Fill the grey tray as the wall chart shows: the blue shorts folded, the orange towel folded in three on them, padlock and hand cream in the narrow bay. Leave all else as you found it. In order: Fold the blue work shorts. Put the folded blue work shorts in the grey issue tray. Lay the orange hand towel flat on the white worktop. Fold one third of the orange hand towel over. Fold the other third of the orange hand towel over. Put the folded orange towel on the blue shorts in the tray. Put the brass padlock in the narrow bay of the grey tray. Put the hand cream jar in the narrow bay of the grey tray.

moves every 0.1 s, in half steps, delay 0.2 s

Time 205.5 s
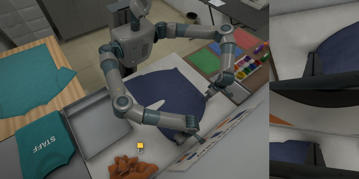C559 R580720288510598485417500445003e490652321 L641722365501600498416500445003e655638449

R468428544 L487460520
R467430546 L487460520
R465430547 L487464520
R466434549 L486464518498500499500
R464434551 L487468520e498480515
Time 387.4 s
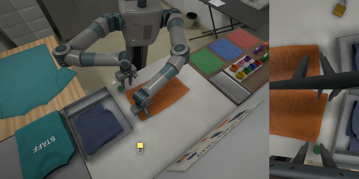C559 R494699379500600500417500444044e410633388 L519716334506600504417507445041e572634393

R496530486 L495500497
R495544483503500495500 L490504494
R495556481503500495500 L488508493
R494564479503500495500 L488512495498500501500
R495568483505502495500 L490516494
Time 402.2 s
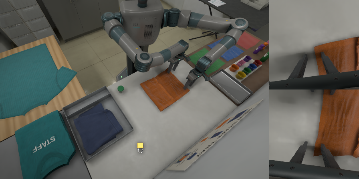C559 R587726436494600496417493445052e519651393 L614726395494600496417493445052e675633455

R498504501 L496504501
R498504501 L498504501
R498504501 L498504501
R498504501 L498504501
R497506503 L498506501
R497506503 L498506501
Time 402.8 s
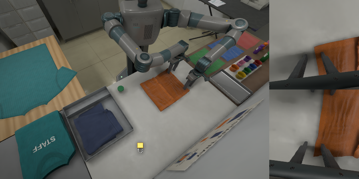C559 R587727436494600496417493445052e519651393 L614727395494600496417493445052e675633455

R496506501
L499504502
L499502502500500500500
hold
R498504501
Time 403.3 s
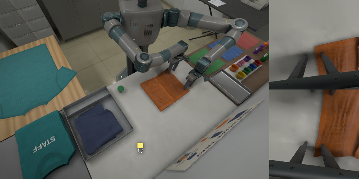C559 R587727436495600496417494445052e519651393 L614727395494600496417493445052e675634454

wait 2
R496504501501500502491 L498504501500500500491
R496504499 L496502499
R491504498500500500491 L493502498500500500491
R488502495498500501491 L488502495
R486502494498500501491 L486502495500500500491
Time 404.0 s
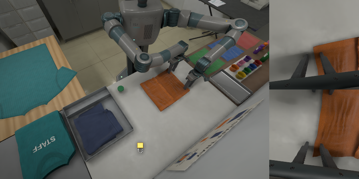C559 R587727436494600497417493445043e519652393 L614727395494600496417493445044e675634454

R486502494500500500491 L486502494
R486502494500500500491 L486502494500500500491
R486502494500500500491 L486502494
R486504494500500500491 L486502495500500500492
R488504493500500500493 L489502497
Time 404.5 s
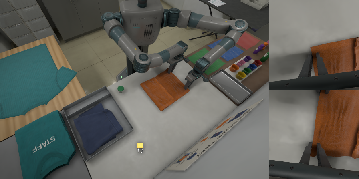C559 R585727435494600496417493445020e517651392 L612727394494600496417493445017e674634452

R488504495500500500495 L491502496502500499496
R491504498500500500496
R496504499500500500497 L496506499500500500497
R496504501 L498506501
L499506502
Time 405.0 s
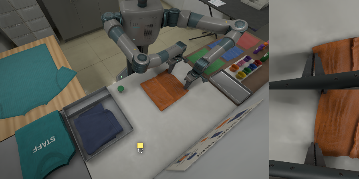C559 R583727433494600496417493445003e515651391 L610726393494600497417493445006e673633450

R496504501500500500497
L499506502502500499497
hold
hold
hold
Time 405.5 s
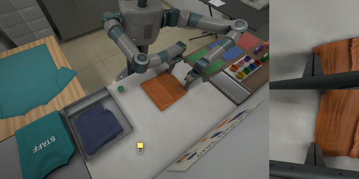C559 R583727433495600496417493445003e515651391 L609726392493600496417492445003e673633450

hold
R496494501 L499498504
R496484501 L497488505501500498500
R493468498502500499500 L494474502501498496500
R491452496 L489460497501498496500
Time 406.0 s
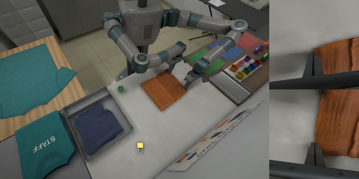C559 R583727433494600496417493445003e515651391 L610726393493600496417493445003e673633450

R486440494503500497500 L483446492503500495500
R478434489503500497500 L478438489505500495500
R472434483505500495500 L473436485504500493500
R468438480505500495500 L467438478504500493500e468460457
R462442475505500495500 L462442475504500493500e462460452
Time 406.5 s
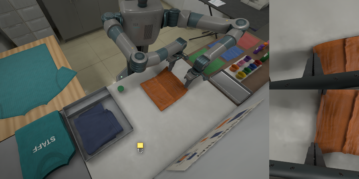C559 R580716431496600498417495445003e512646389 L607717391497600498417496445003e671629448

R460446474505500495500 L459446472504500493500e457460449
R455452471504500493500 L454452469504500493500
R452458468504500493500 L452458468504500493500
R447464465506500492500 L447462465506500492500
R446468463506500492500 L446466463506500492500
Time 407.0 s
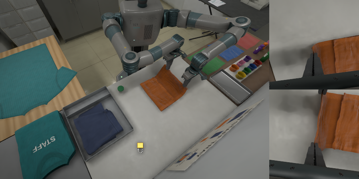C559 R573705426501600501417501445003e501640383 L600706386502600501417502445003e663621438

R446472463506500492500 L444472463506500490500
R444474463506500492500 L444476461504500491500
R444480461506500492500 L444482461504500491500
R442486462506500490500 L443486460504500491500e425486440
R441496460506500490500 L442496462506500490500e421490439
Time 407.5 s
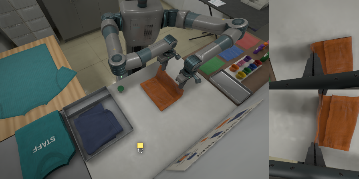C559 R562699418506600505417508445003e484639378 L589700378508600505417509445003e651616426

R441504460506500490500 L441504460506500490500
R442512462506500492500 L442512462506500490500
R444518463506500492500 L444518461506500490500
R446524463506500492500 L446524463506500490500
R447528465506500490500 L449530464506500490500
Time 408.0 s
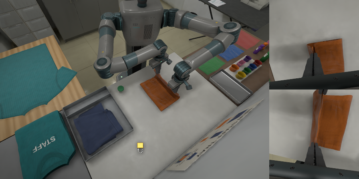C559 R550699409513599509418516446003e464643375 L577700369514599510418517445003e635614414

R447534465506500490500 L451534466506500490500
R450536468506500490500 L452538468506500490500
R454542469508500490500 L454542469504500491500
R457546472506500490500 L457546472504500491500
R462550473506500490500 L462550473504500491500
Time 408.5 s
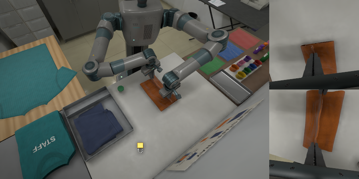C559 R540706402519597514419524446003e446651377 L567707361521597514420525446003e619619404

R462552475506500490500 L464552475506500490500
R467552478506500492500 L469552477506500492500
R470548481504500493500 L472548483504500493500e434540479
R478540487503500495500 L480540487502500493500
R485530492503500495500 L485530492
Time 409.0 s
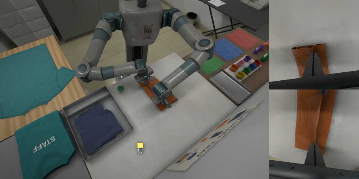C559 R532717396526595518421531447003e431661381 L559718356527595519421533447003e604628397

R493518496 L493518496
hold
hold
hold
hold
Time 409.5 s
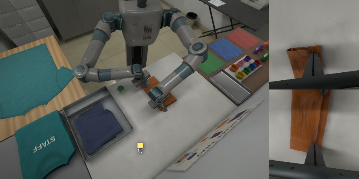C559 R529722394528594520422534448003e426666384 L556723354529594519422535448003e597632395

L501498502
L501498502502500499500
R503500503 L502498501
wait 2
R502498501
hold
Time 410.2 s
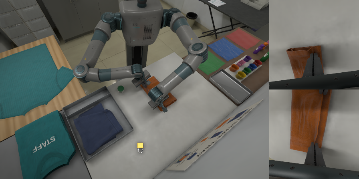C559 R529722394528594519422534448003e426666384 L556723354529594520422535448003e596632395

hold
L500498500
R500498500 L498496499
R498500501 L493494496498502501500
R498500499 L493492496
R496500499 L492492494
L493492496
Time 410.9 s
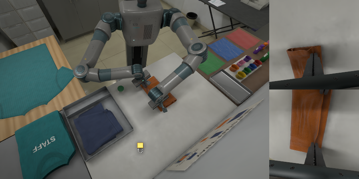C559 R529722394528594519422534448003e426666383 L556723353529594519422535448003e596632395

R498498501 L495494497
hold
hold
hold
R501498502499500502523 L501496502499500502523
R500496500497500503500 L498496501497500503500
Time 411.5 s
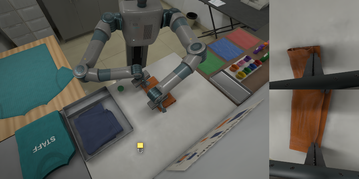C559 R529722394528594519422534448003e425666384 L554722352529594519422534448003e595632395

R500496500497500505500 L498494501495500505500
R500496500497500505500 L498494501
hold
L501496502499500502500
hold
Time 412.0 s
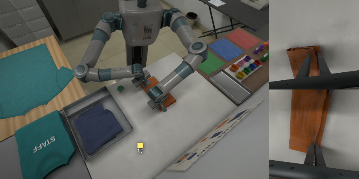C559 R528722393526595518421532447017e427665383 L554721352527595517421532448026e596631395

hold
L501498502
hold
hold
hold
R496498501497500503500 L498498501499500502500
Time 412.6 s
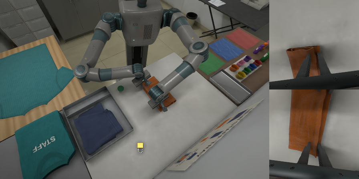C559 R528722393525595518421531447026e427664383 L554721352526595517421531448026e597631395

R493500498494500508500 L494498500496500507500
R486500494491500513500 L489500497491500513500
R480500489490500515500 L483500492488500516500
R471500483488500518500 L477500485486500518500
R466498480487500520500 L471496483489500520500
R466490482490500515500 L469490486490500517500
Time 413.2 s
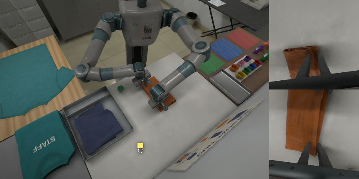C559 R526722392519597513419523446026e429662382 L552721351520597512419523446026e600631396

R474482488493500512500 L476482490
R482480495 L484480494495500505500
R489480499 L491478498
hold
R499492502
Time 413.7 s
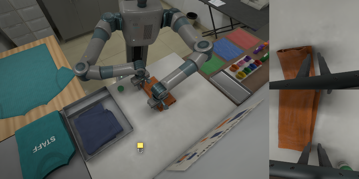C559 R520720389510599508417512445026e429658381 L547719348511599507417513445026e603630396

hold
hold
hold
R505498505498500501536 L505498505500500500536
R508500508 L510498508
R514500513 L518500512
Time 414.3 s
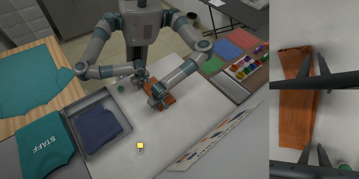C559 R520718389510599508417512445026e429656381 L546718348511599506417512445026e603629396

R517502518500500500500 L523502516
R520508521 L526508518
R522514521 L526512518
R517522516 L518520514
R511524509e510514499 L511524509
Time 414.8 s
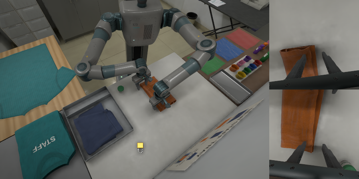C559 R523719391509599507417512445062e432657380 L550719350511599506417512445062e606629397

R505524505e500510500 L505524505
R502518501 L501518504
R501510502 L501510502
hold
L501500502
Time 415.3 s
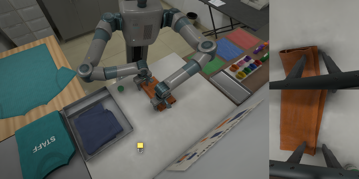C559 R525724393509599507417512445062e434659380 L552724351511599507417512445062e609631398

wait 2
R501500502 L501500504
R501502502 L501502504
R501506504 L501504504
R501506504 L501504502
R501506504 L501506502
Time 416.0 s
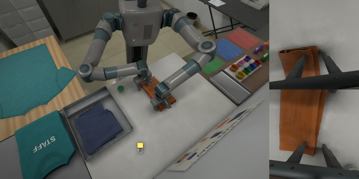C559 R525725393509599507417512445062e434660380 L552724351511599507417512445062e609632398

R501506502 L501506502
R501508502 L502508501
L502508501
hold
L501504502
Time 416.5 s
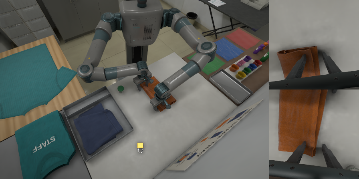C559 R525726393510599507417512445062e434661380 L552726351511599507417513445062e609633398

hold
R501504502 L501504504
hold
L503504503
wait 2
R503504503500500500491 L503504503501500502491
R505504505 L505504505
R506504507499500502491 L508504506500500500491
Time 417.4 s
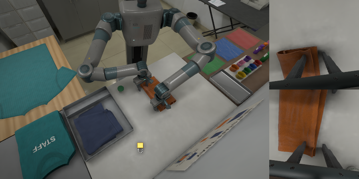C559 R525727393510599507417512445062e434661380 L552726351511599506417513445062e609633398

R510502508 L511504509
R511504509499500502491 L513504509498500501491
R513504511 L515504510
R511504511500500500491 L513504511501500502491
R511504511 L513504511
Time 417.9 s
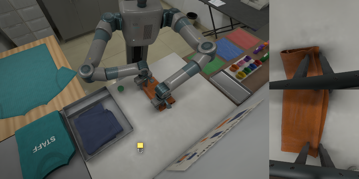C559 R526726394510599507417512445035e436661380 L554726352511599507417513445036e610633398

R511504509500500500491 L511504509501500502491
R511504509 L511504509
R508504508501500502492 L508506508500500500492
L508504506500500500500
R501506504501500502494 L505506505500500500494
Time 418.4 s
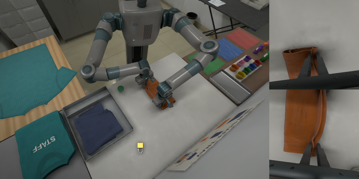C559 R528726395510599507417513445018e438661379 L556726354510599506417512445018e613633399

L503504503
hold
hold
R501496504500500500494 L503496503500500500495
R501484504 L505486505
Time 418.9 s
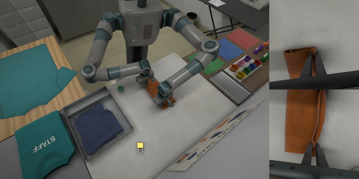C559 R529726396510599507417512445013e439661379 L557726354510599506417512445012e614633399

R504468505 L506470507
R506452509 L508454508500500500492
R511438511499500502495 L511438511
R516430514 L516430512501500502500
R519428518499500502500 L521428517
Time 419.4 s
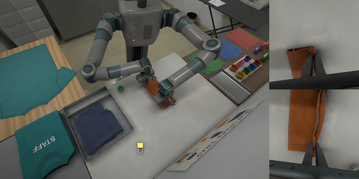C559 R530721396510599507417512445007e439659379 L558721355510599506417512445009e615630400

R524428518499500502500 L526430520501498502500
R522432521497500505497 L527430522499498502500
R522430521 L522430521
R514428519497496505497 L514428519499498504500e525458522
R502426516499494504500 L504426515499496502500
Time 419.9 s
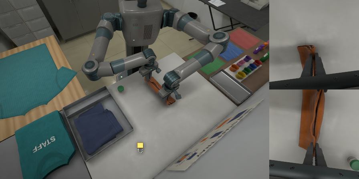C559 R534707399508600506417510445007e446650376 L562707358508599506417510445009e622622404

R491426513499490502500 L494424516497492503500
R480428512499490502500 L488424518497490503500
R473430514499488502500 L483428521499488502500
R468432513499488502500 L482432524499488502500
R464438512499490502500 L480438524499488502500
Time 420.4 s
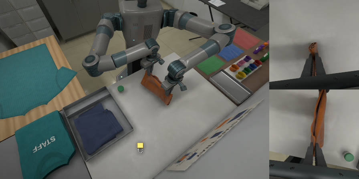C559 R534692402506600505420507441007e450639376 L562692361506600504419507441009e626613409

R463444510499490502500 L479444522499490502500
R467456509499492502500e477470506 L484456519499492502500
R475468507e481476505 L487468514501494502500
R485482504499496502500 L492480508
R492490502 L495490505500496500500
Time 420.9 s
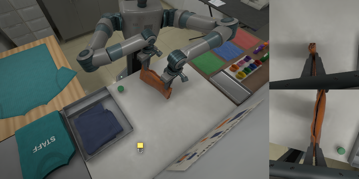C559 R527680404504600504424506436007e446631377 L559680365504600504423506436009e626606411

hold
L499498502
L501498502498498501500
hold
hold
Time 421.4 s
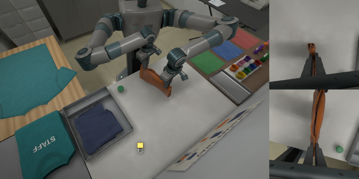C559 R526679404503600503424505435007e444628378 L558679366504600504424506435009e625605411

hold
hold
hold
R497498503
hold
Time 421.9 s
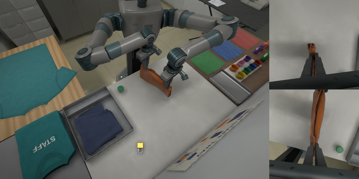C559 R526679404503600503424505435007e444628378 L558679366504600504424505435009e626605412

hold
hold
hold
hold
hold
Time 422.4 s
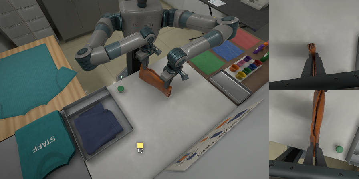C559 R525679404503600503424505435007e444628378 L558679366504600504424505435009e626605412

hold
hold
hold
hold
hold
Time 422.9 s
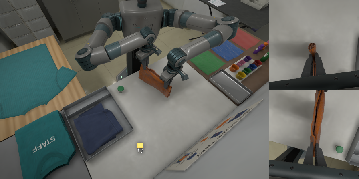C559 R525679404503600503424505435007e444628378 L558679366504600504424505435009e626605412

hold
hold
hold
hold
hold
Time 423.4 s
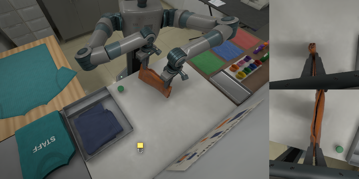C559 R525679404503600503424505435007e444628378 L558679366504600504424505435009e626605412

hold
hold
hold
hold
hold
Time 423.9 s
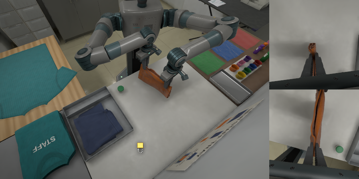C559 R525679404503600503424505435007e444628378 L558679366504600504424505435009e626605412

hold
hold
hold
hold
B501499500
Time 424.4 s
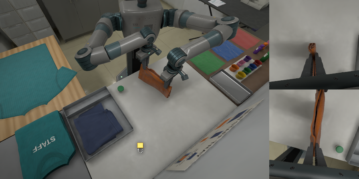C559 R525679404503600503424505435007e444628378 L558679366504600504424505435009e626605412

B505494498
L498498501 B511485496
B518474493
B525465490
B531457487
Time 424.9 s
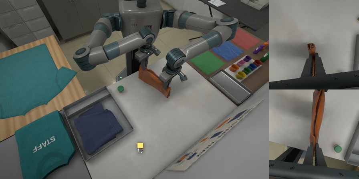C559 R522678401503600503424504436007e441628376 L555679363503600503424505436009e623605409

B536451486
B539447485
B540444485
B540444484
B540445484
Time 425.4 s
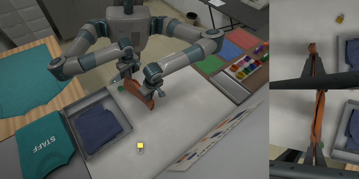C559 R495679380504600503421505439007e415628360 L526679340504600503421505439009e598605385

B538448485
B534452487
B529459489
B523468490
B517478493
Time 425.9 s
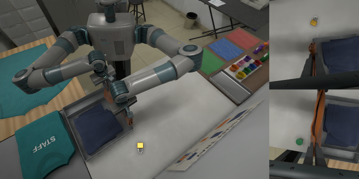C559 R464679359504600503418505443007e383628343 L492679317505600504418506443009e567605358

B509487496
hold
hold
hold
hold
